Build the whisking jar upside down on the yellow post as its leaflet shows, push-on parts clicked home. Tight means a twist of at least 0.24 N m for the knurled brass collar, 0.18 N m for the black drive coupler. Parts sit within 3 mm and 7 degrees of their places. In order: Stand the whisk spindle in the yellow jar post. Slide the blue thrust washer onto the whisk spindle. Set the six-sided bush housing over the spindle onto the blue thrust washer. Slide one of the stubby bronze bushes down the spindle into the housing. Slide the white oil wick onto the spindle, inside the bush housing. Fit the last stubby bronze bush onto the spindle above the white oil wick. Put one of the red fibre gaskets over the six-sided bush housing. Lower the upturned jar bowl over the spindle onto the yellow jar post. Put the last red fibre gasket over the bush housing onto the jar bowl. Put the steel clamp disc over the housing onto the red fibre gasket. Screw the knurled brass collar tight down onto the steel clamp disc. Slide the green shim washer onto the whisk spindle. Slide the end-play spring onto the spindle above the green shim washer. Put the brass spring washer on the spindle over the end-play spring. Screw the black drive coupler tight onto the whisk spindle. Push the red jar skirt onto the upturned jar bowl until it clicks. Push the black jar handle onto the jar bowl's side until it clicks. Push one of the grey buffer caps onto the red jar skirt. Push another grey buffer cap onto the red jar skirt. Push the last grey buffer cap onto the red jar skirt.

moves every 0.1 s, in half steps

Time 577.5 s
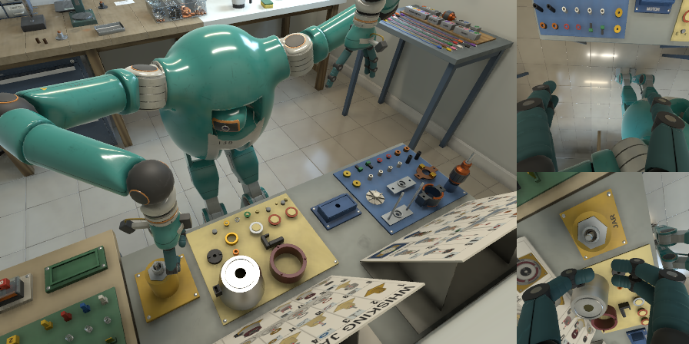C546 R460648330500600500493500600021t500480629i512518631m488518631e392581357 L569607450500600500411500455126t500575645i512426647m488426647e600578511

R575548542500572500500
R577548542500572500500
R575546542498572500500
R575546542498572500500e571508478
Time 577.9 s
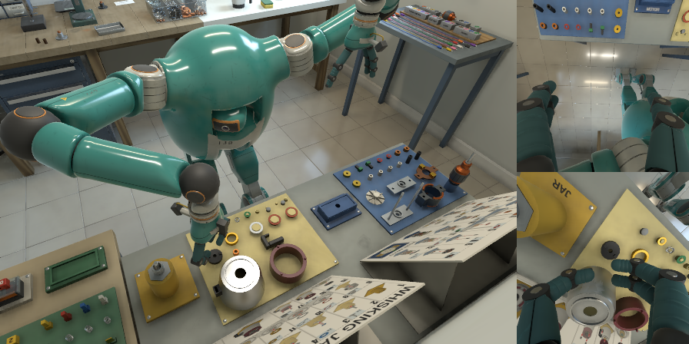C546 R477658339500600500544500590021t500480629i512518631m488518631e406584351 L569607450500600500411500455126t500575645i512426647m488426647e600578511

R569548540500568498500e572510482
R549544527500548498500e552514487
R524538513500526500500e530514493 Le500498502
R508522506
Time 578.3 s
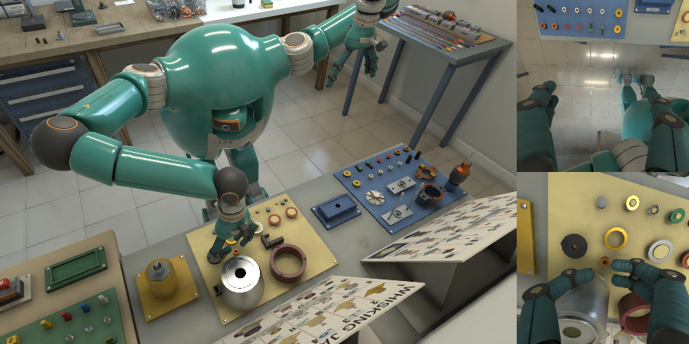C546 R487667345500600500572500569021t500480629i512518631m488518631e418586348 L569607450500600500411500455126t500575645i512426647m488426647e600577512

hold
R500498500500500498500
R500500500
hold
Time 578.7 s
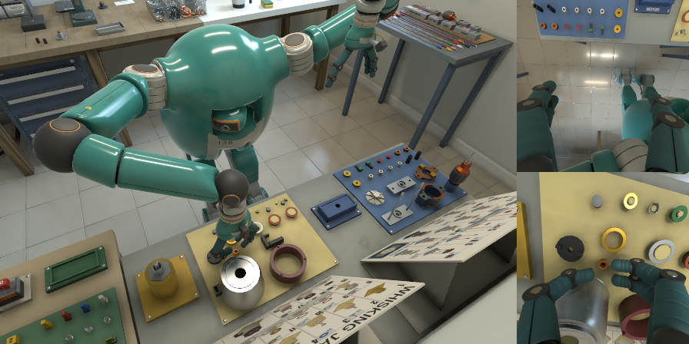C546 R488669345500600500574500568021t500480629i512518631m488518631e418587348 L569607450500600500411500455126t500575645i512426647m488426647e600578511

hold
hold
R500514494
R500530490
R500536492500502500500
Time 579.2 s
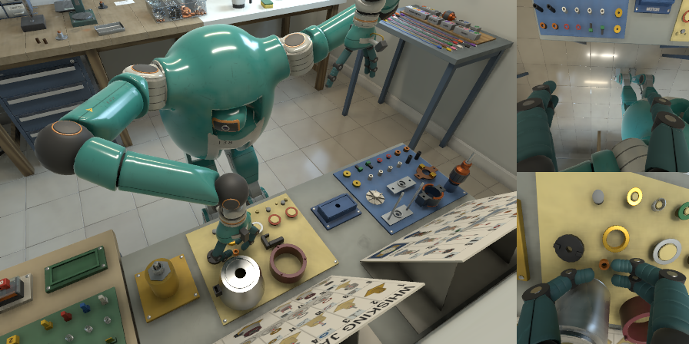C546 R488672344500600500574500568021t500480629i512518631m488518631e418588347 L569607450500600500411500455126t500575645i512426647m488426647e600578511

R500530496
R500518500
hold
R500502500
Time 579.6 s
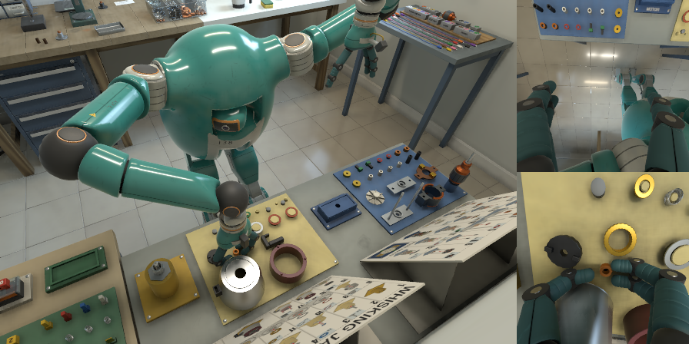C546 R488676344500600500574500567021t500480629i512518631m488518631e419590347 L569607450500600500411500455126t500575645i512426647m488426647e600578511

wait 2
Rt500506500i500495500m500495500
hold
Ri500495500m500495500
Rt500503500i500495500m500495500
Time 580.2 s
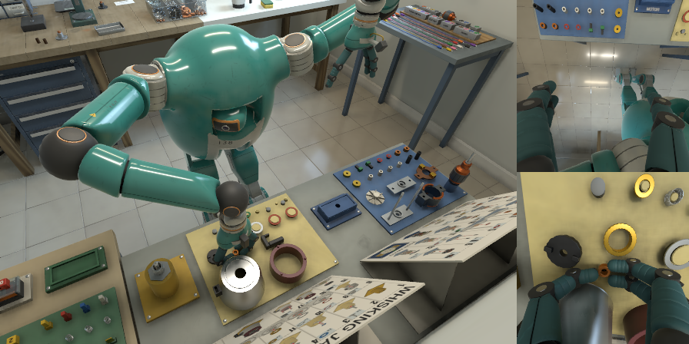C546 R488676344500600500574500567011t500486629i512514631m488513630e419590347 L569607450500600500411500455126t500575645i512426647m488426647e600578511

Rt500500501i500498500m500495500
Rt500498500i500501500m500495500
Ri500501500m500495500
Rm500495500
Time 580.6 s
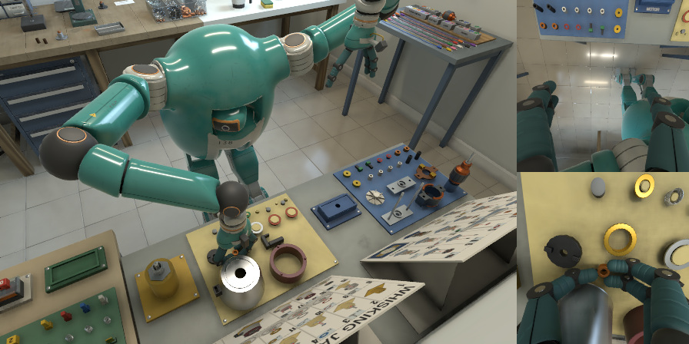C546 R488676344500600500574500567009t500485629i512513630m488508630e419590347 L569607450500600500411500455126t500575645i512426647m488426647e600578511

R500500500t500501500i500499500m500501500
Rt500503499i500498499m500500499
hold
hold
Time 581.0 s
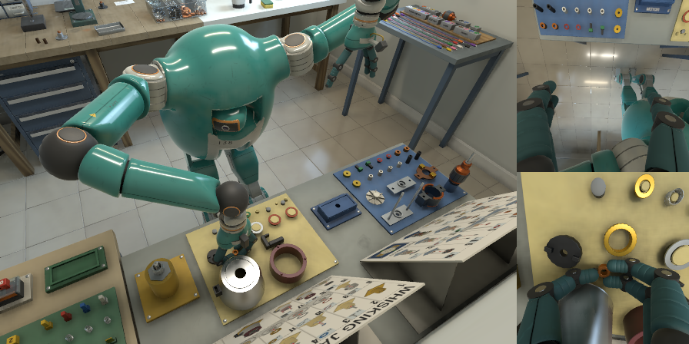C546 R488676344500600500574500567007t500486629i512513630m488507630e419590347 L569607450500600500411500455126t500575645i512426647m488426647e600578511

R500490500
R500478500
R500456500t500501500
R498440498500496500500
